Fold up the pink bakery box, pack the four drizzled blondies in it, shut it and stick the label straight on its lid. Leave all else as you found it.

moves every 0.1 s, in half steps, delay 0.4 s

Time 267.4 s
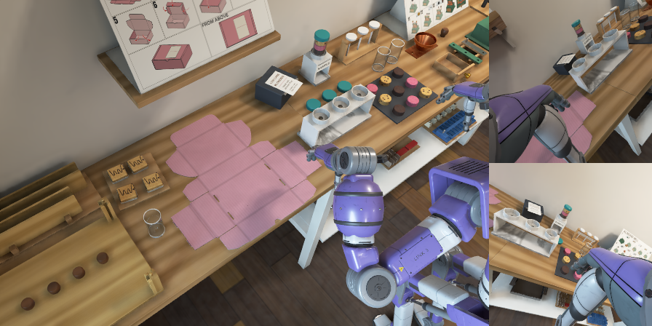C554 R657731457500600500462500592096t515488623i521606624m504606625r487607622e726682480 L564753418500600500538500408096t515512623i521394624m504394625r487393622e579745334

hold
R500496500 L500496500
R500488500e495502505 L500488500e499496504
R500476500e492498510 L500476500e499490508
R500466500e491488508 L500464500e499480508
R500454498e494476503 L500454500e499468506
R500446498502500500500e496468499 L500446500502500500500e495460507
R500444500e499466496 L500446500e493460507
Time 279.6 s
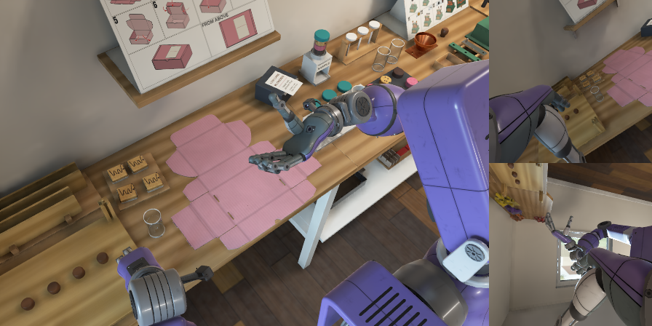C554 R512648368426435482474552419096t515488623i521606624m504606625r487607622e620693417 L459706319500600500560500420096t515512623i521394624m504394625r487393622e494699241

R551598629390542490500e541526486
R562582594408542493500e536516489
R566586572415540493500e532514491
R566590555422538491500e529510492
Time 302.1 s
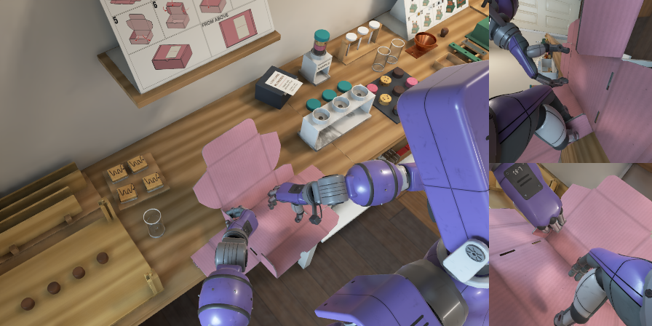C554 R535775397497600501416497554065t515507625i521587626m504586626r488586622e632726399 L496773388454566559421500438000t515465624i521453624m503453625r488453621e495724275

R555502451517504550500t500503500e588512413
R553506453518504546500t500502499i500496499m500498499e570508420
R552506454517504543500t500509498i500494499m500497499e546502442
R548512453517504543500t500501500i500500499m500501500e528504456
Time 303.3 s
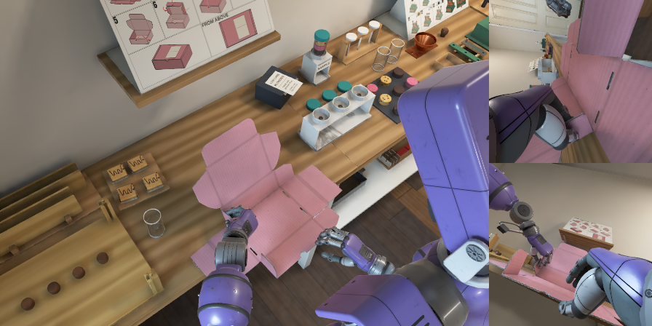C554 R560780370426556536461419544034t515523624i521571625m504571625r488572622e668738365 L496773388454567559421500438000t515465624i521453624m503453625r488453621e495724275

R478498513502508494500
hold
hold
hold
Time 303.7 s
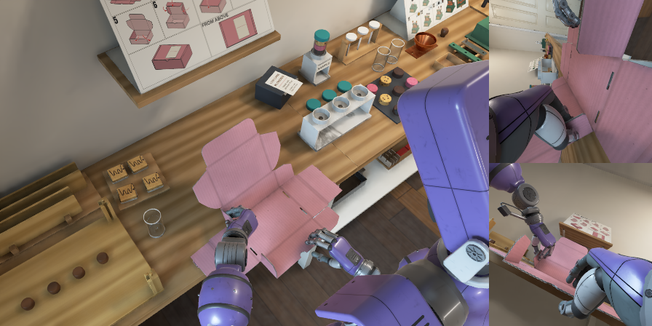C554 R554784373432557546461419543034t515522624i521571625m504571625r488572622e660744359 L496773388454567559421500438000t515465624i521453624m503453625r488453621e495724275

hold
hold
hold
R500502500
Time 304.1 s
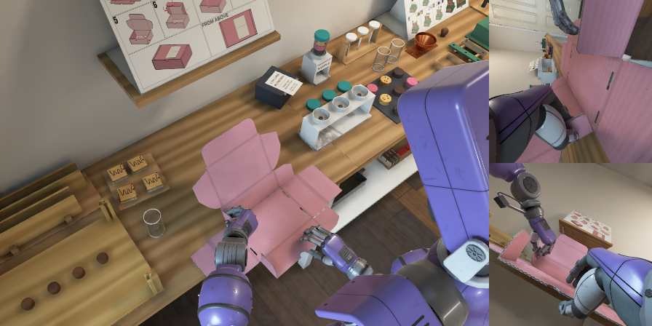C554 R551783376436559550461419544034t515522624i521571625m504571625r488572622e658745358 L496773388454567559421500438000t515465624i521453624m503453625r488453621e495724275

hold
R500500500 Lt505462479
R500500500
Rt500503500i500498500m500498500r500497500
Rt500505500i500496500m500496500r500495500
Rt500505500m500496500r500495500
Rt500505500i500496500m500496500r500495500
Rt500504500i500496500m500496500r500495500
Rt500504500i500496500m500496500r500495500
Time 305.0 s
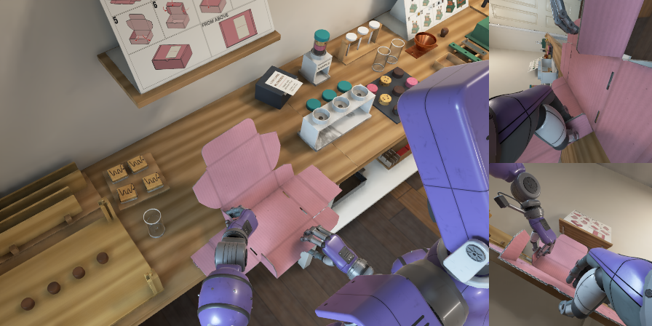C554 R551783375436559550461419544032t515524624i521570625m504570625r488571622e658745358 L496773388454567559421500438000t515465624i521453624m503453625r488453621e495724275

Rt500504500i500496500m500496500r500495500
Rt500504500i500496500m500496500r500495500
Rt499500500i500496500m500496500r500495500
Rt500499500i500496500m500496500r500495500
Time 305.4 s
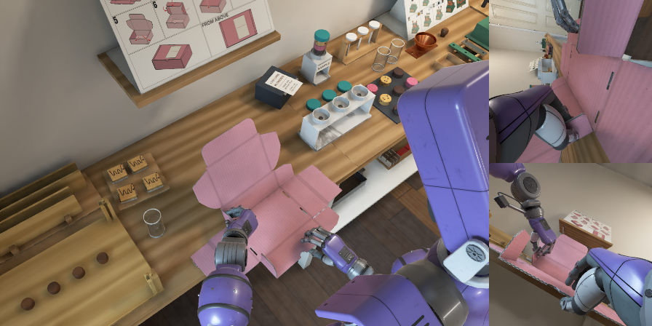C554 R551784375436559550461419544021t515530624i521565625m504565625r488564622e658745358 L496773388454567559421500438000t515465624i521453624m503453625r488453621e495724275

Ri500496500m500495500r500495500
Ri500496500m500495500r500495500
Ri500495500m500495500r500495500
Ri500495500m500495500r500499500
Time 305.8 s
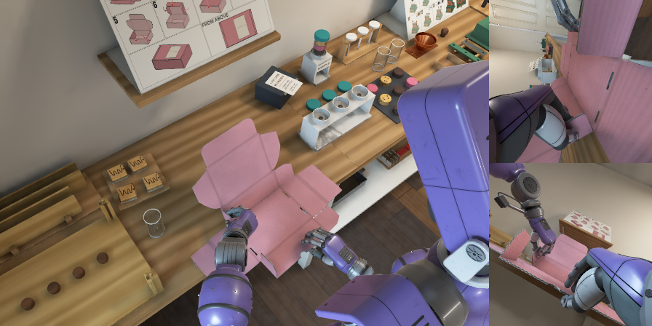C554 R551784375436559550461419544014t515531625i521560625m504560625r488558622e658745358 L496773388454567559421500438000t515465624i521453624m503453625r488453621e495724275

Ri500495500m500499500r500500499
R500502500500502500500t501510498i500497499m500498499r500497499
Rt502526491i499490495m501494496r500496498
Rt504538482i499482490m501488494r501495498
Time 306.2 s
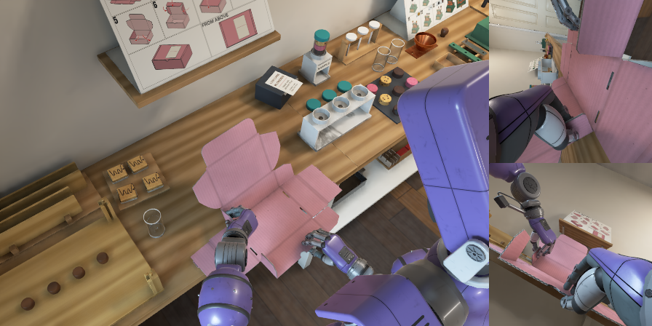C554 R551783376436559550461419544011t515530625i521555625m504555625r487553622e658745358 L496773388454567559421500438000t515465624i521453624m503453625r488453621e495724275

Rt505540479i499481489m501486492r501492497 Lt504462480
Rt505536481i499480489m501485492r502492496
R499506502495498496500t505534482r501491496
R496496505486500489500e508496513 L499510502498502499500
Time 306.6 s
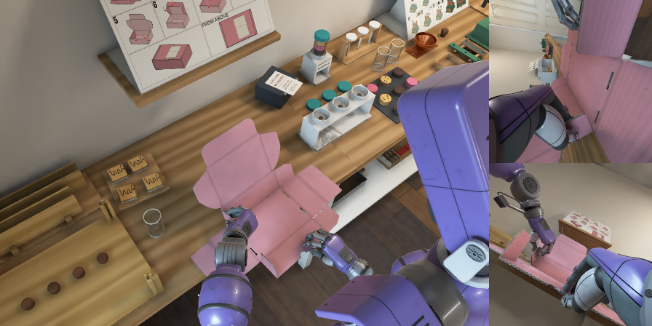C554 R551783375437558551461419544005t515534624i520551624m504555625r487554622e658745358 L496773388454567559421500438000t515465624i521453624m503453625r488453621e495724275

R494486505477502480500t505535482i498481490r501492496e510492517 L498510503
R488480509472502477500e511494506 L496510505500502500500
R486476512472502477500 L495510506500502500500
R484472515472504477500 L496510509500504500500
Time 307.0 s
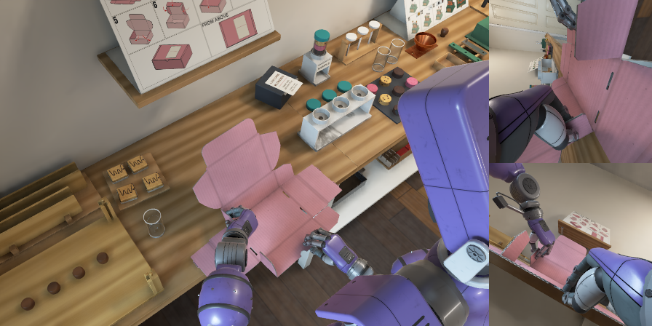C554 R551782376437558551461419544001t515536623i521550624m509554625r487553622e658745358 L496773388454567559421500438000t515465624i521453624m503453625r488453621e495724275

R478470519473504480500 L494510508
R476476522473504480500 L496510509498504499500
R478480523474504478500i498484491m496488493 L497510510498504499500
R476484522474504478500 L496510509500504500500
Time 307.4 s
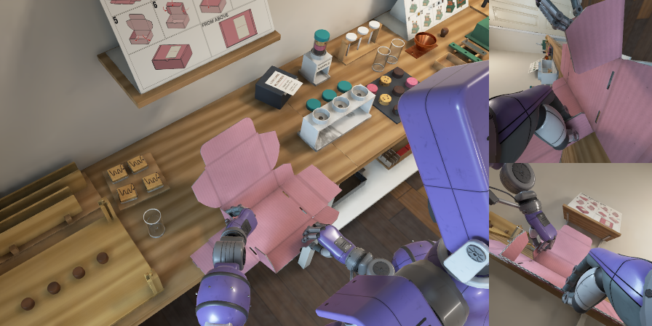C554 R549778377448576540451435558000t515536623i521549624m509552624r488551621e659744359 L496773389455567560420500440000t515465624i521453625m503453625r488453621e494723276

R479488522473504480500t506536481 L498510509500504500500
R479492522473504480500 L498510509500506500500
R480494520473504480500e448500533 L498510509
R480494520473504480500 L498508509498504499500
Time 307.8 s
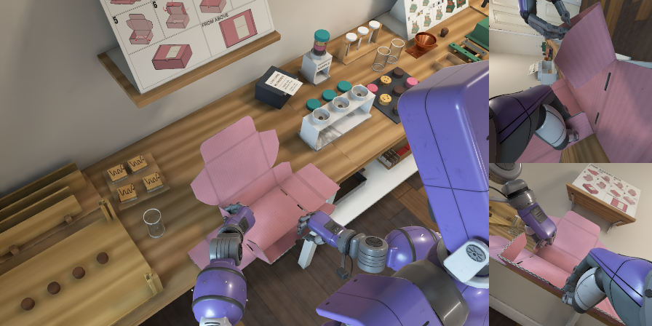C554 R546774380460587528445452569000t515536623i521548623m509551624r488551620e654745362 L495773391457567560419500442000t515464624i521453625m503453625r488453621e493722278

R482496521473504480500 L498508509498504499500
R483498520473506480500 L500510507498504499500
R486500519473506480500 L500510507498504499500
R486500519473504480500t507535481m497488493 L500510507498504499500
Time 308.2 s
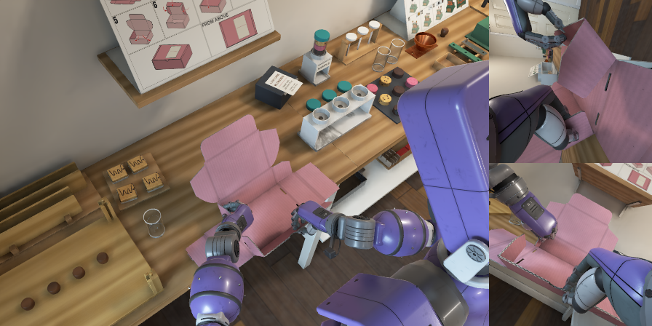C554 R542772384475597509441478577000t515537623i521548623m508551624r488550620e644746368 L494773393458566562417500444000t515464624i521453625m503453625r488453621e492720280

R487502518476504482500 L501510506500504500500
R492502511486502489500m498489494
R498502506i499485492m501493496
R500500503498502499500t507536481m502494497
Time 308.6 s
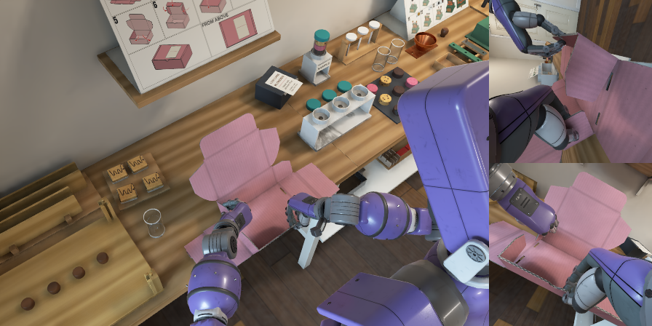C554 R539771387489599491441501581000t515537623i521548623m508551624r488551620e633745373 L493773395460567563416500446000t515464624i521453625m503453625r488453621e491720282

R500500503
Ri499484491m501492496 L502510501
R499502504498502499500 L503510500
R495502506492502494500 L503514492504498508500
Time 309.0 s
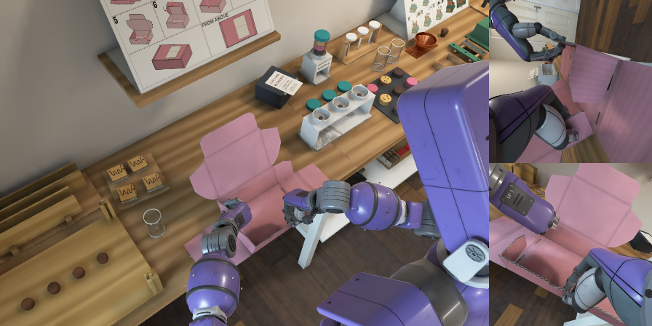C554 R538771388496598482442512580000t516536623i520548623m503551624r488550620e627744375 L493773395460566564415500447000t515464624i521453625m503453625r488453621e491719283

R493502510484502488500 L506516485510498517500
R492502511481500486500t506535481i498485492 L507518480512498521500t504463480i497525486
R492502511482500487500 L506518479513496520500
R494500508489502492500 L506516482511496516500
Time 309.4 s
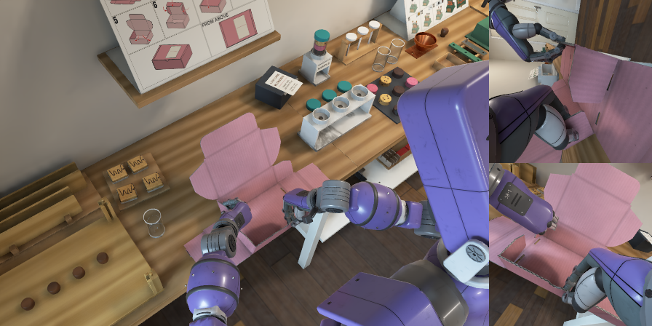C554 R538771388496598481442513581000t516537623i521548623m504551624r488551620e627744375 L493773395460566564415500447000t515464624i521453625m503453625r488453621e491719283

L505514486509498512500
L503514490506500509500
L503514492505500506500r500501500
L502514494506500505500
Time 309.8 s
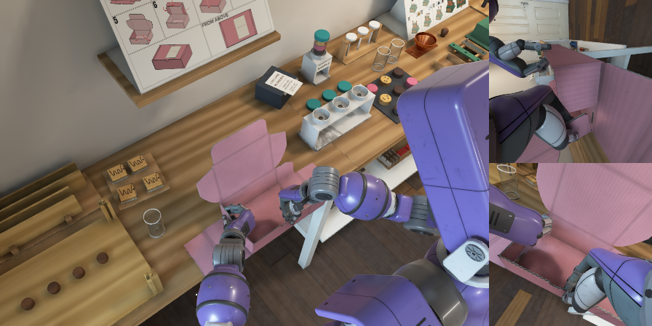C554 R537771390505595470444528578000t516537623i520549623m504551624r488551620e621742378 L494774392450553568417493445000t515465624i521453625m503453625r488454620e495724277

L502514494506498505500
L502516497504498505500
L506516499502500504500r501502499
L504516498503500502500
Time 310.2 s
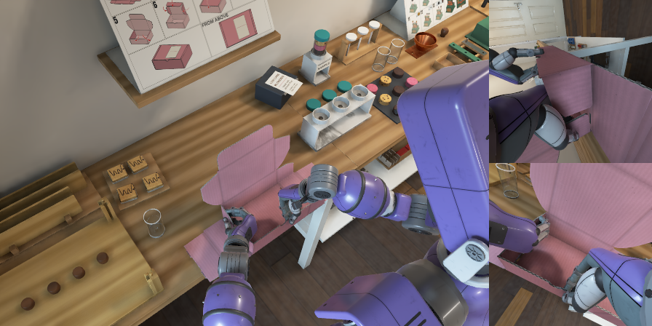C554 R537771390505595469444529578000t516537623i520549623m504551624r488551620e620742378 L495775391447545571418491444000t515465624i521453625m503453624r488454620e498727274

hold
L502516497
hold
R500500500 L502516497499500502500
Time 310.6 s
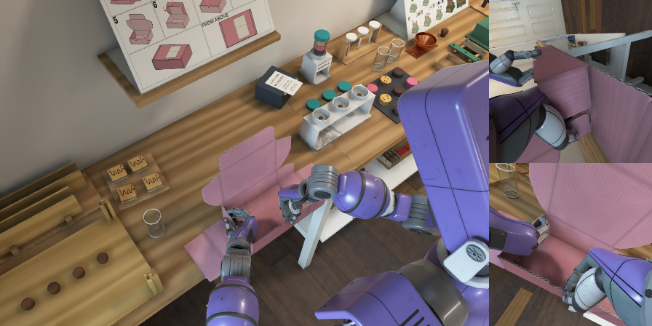C554 R537771390505595469444528578000t516537623i520549623m504551624r488551620e620742378 L495775391445541573418491444000t515465624i521453625m503453624r488454620e500729273

R501500498503500502500 L504518495497500500500
R504500495508500506500 L505520494498500499500
R502500497506502505500 L505520494498500499500
hold
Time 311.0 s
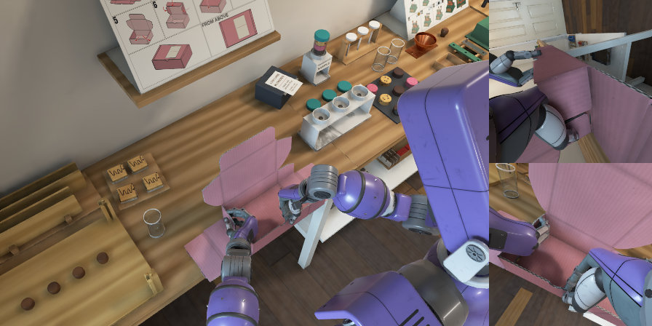C554 R537771390505595469444529578000t516537623i520549623m504551624r488551620e620742378 L495775391445541573418491443000t515465624i521453625m503453624r489454620e500729273

hold
Rt504526489i500488494m500494497r501495497
R502498501t501510497i500496498m500498499r500498499
Rt500499500i499501500m500501500r500501500 Lm502509495r500501500
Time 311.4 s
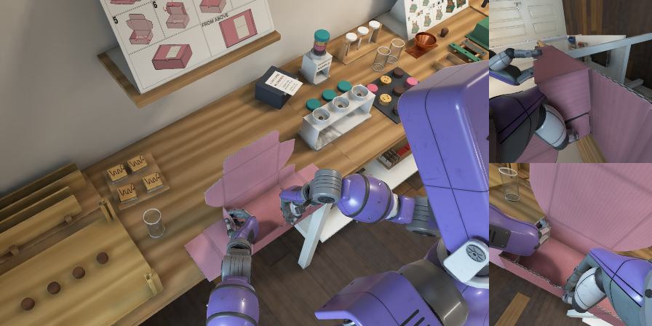C554 R537771389502596473443523579000t516537623i520549623m504551624r488551620e622742377 L496775391446543572418491444000t515465624i521453625m503454624r489454620e500729273

R505498504500500500500i496502500m500502500r500502500
R527500520507492500500t500499500i499502500m500502500r500502500e534494518
R551502539517484500500t500498500i500502500m500502500r500502500
R567506551523478502500t499495499i500507500m500507500r500507501
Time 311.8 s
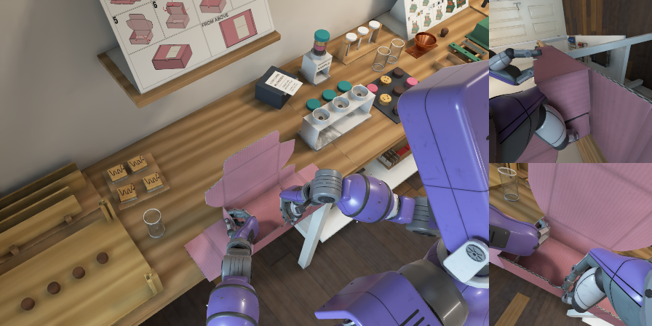C554 R537771389502596473444523579000t516536624i523549624m504551624r488551620e622742377 L496775391446544572418491444000t515465624i521453625m503454624r489454620e500729273

R569506555525476504500t499489500i500514501m500514501r500510500
R559508562520474503500t499485500i500519501m500518501r500515501
R535508564516474499500t500487501i500518501m500516501r500517501
R489506557505476494500t500492501
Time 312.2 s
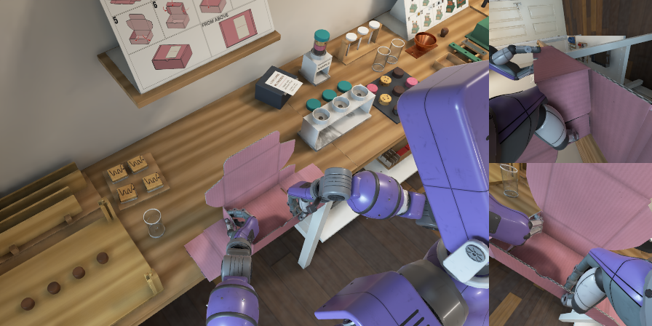C554 R545771395503598481437517576005t516534624i521552624m504554624r488554620e629741380 L496776391446544572418491444000t515465624i521453625m503454624r488454621e500729273

R451504545496478489500m500505500r500508500
R431504515488478483500
R428506489484478478500
R438506466484480475500t502504500
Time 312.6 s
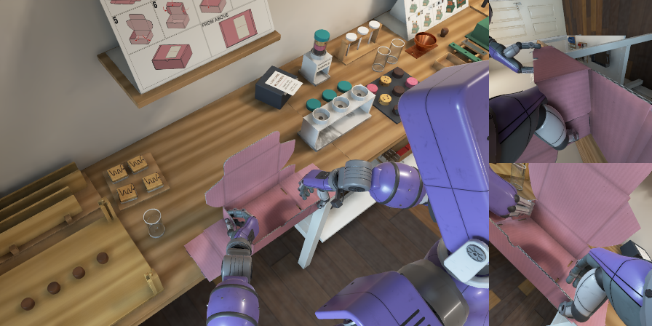C554 R555773408505600496424507565040t515519624i521573625m504573625r488571622e645736386 L496776391446544572418491444000t515465624i521453625m503454624r488454621e500729273

R452506454485486476500t503504500
R463506450487492478500t503504500
R475506454488496479500t504503500
R488504473494498485500
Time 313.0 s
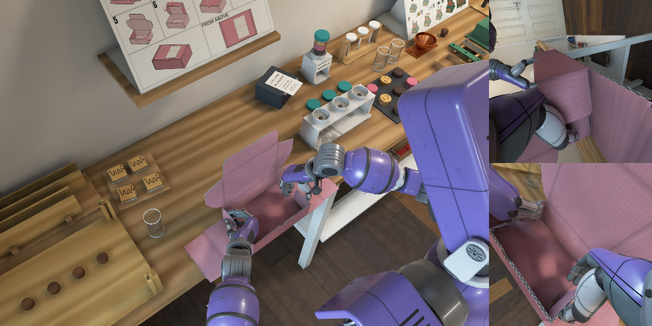C554 R542774410520597488417523550047t513515624i521576625m504576625r488577621e629733392 L496776391446544572418491444000t515465624i521453625m503454624r488454621e500729273

R496502492
Rt502499500
hold
R502494504499502504500t502498500 Li497526485
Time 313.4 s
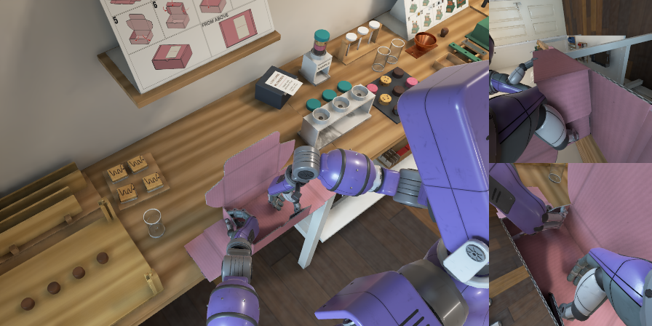C554 R536775400536592481419540542042t515519624i521576625m504576625r488577621e613731392 L496776391446544572418491444000t515465624i521453625m503454624r488454621e500729273

R516460532501508518500
R536428562505514534500t501497500
R555436577505520549500t500497500e620500518
R563466580502524557500t498499500
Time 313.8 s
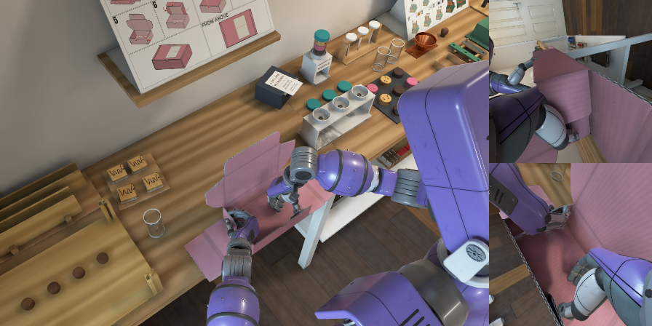C554 R536775400537591481419541542042t516520624i521576625m504576625r488577621e612731391 L496776391446544572418491444000t515465624i521453625m503454624r488454621e500729273

R565500587494528558500
R563524600487532553500
R550536603484528538500
R529538597483520522500
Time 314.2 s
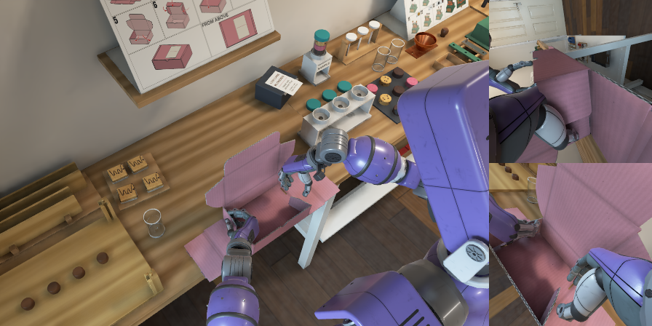C554 R544763412507598481416516552044t517517624i521576625m504576625r488577621e628731395 L496776391446544572418491444000t515465624i521453625m503454624r488454621e500729273

R499536577490512510500
R473530550496506502500
R457522507
R453514472503502500500
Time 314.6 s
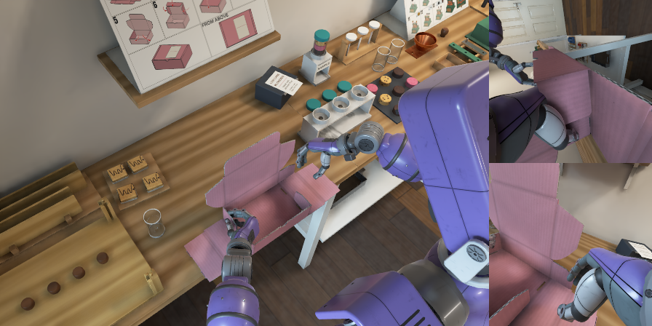C554 R554767433471592475427495568044t515517624i521576625m504576625r488577621e649732390 L496776391446544572418491444000t515465624i521453625m503454624r488454621e500729273

R475508446509504502500
R501506433516506502500
R507506428524510501500
R497504425533514500500
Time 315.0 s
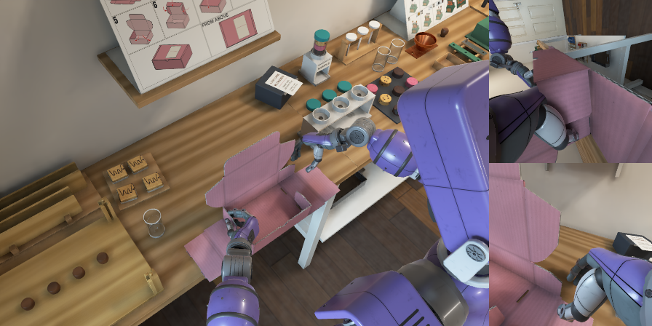C554 R548773440467590472430496571044t515517624i521576625m504576625r488577621e642732392 L496776391446544572418491444000t515465624i521453625m503454624r488454621e500729273

R477504428537514498500
R462506434541514496500i501499500
R451506453542514494500
R444506471538514493500i501500501e437526430
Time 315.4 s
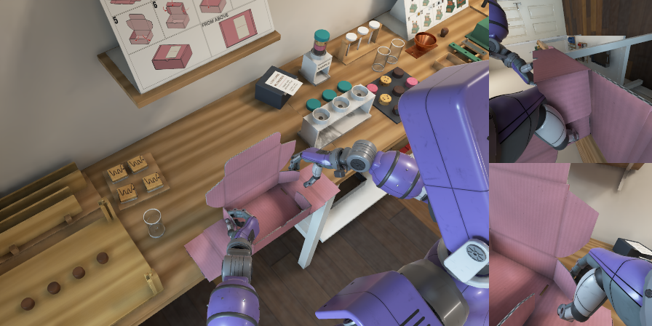C554 R547774426465593488434485574045t515517624i520577625m504576625r488577621e646738382 L496776391446544572418491444000t515465624i521453625m503454624r488454621e500729273

R439508481532514494500e435514456
R441508488528512496500e441508475
R462506494517508498500e461504488
R484502498
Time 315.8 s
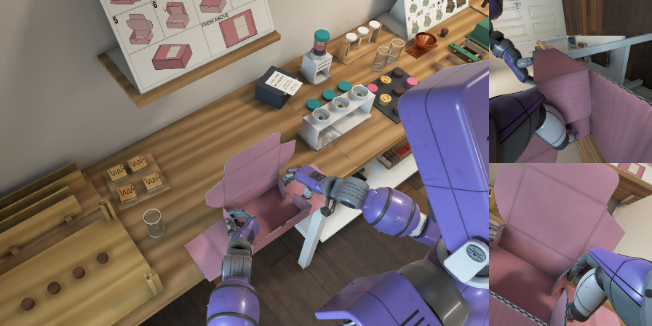C554 R540775416468593519442465573044t515517624i521576625m504576625r488577621e640748363 L496776391446544572418491444000t515465624i521453625m503454624r488454621e500729273

hold
hold
Rt500500501m500502501
R502498501498498499500
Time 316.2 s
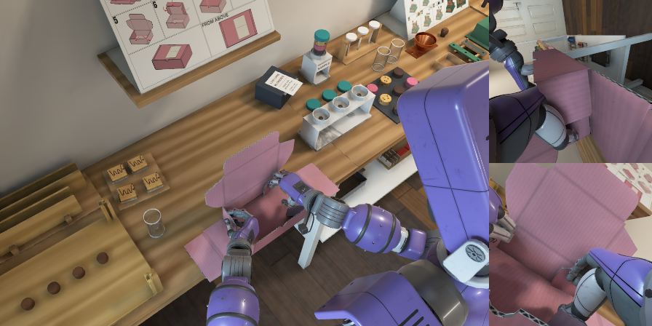C554 R531776414473589536446455571044t515517624i521576626m504575625r488577621e629750356 L496776391446543572418491444000t515465624i521453625m503454624r488454621e500729273

R526488505487494498500m500503501e534492535 Lt503462479
R553472510476488495500i500500499e560482563
R562448514469480484500e560468593
R561432516466470475500t500500499m500499499
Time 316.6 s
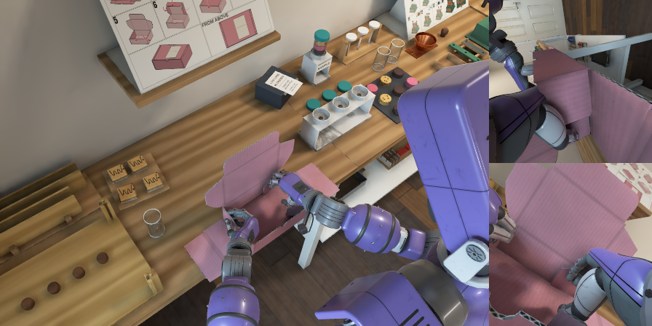C554 R531776414473589536446455571044t515517625i521576626m504575625r488577621e629750356 L496776391446543572418491444000t515465624i521453625m503454624r488454621e500729273

R556434515470458470500
R553448513479448472500
R550476507490440477500
R546500502496436485500
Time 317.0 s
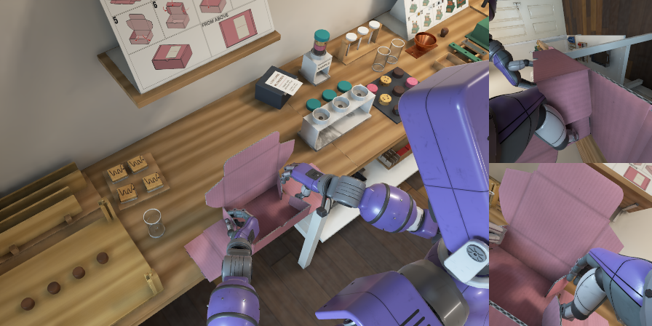C554 R541768415477596517436472571045t515517625i521576625m504578626r488577621e638747368 L496776391446543572418491444000t514465624i521453625m503454624r488454621e500729273

R541514499501436488500
R541518499503436492500
R550526497500438503500
R558534499498442516500
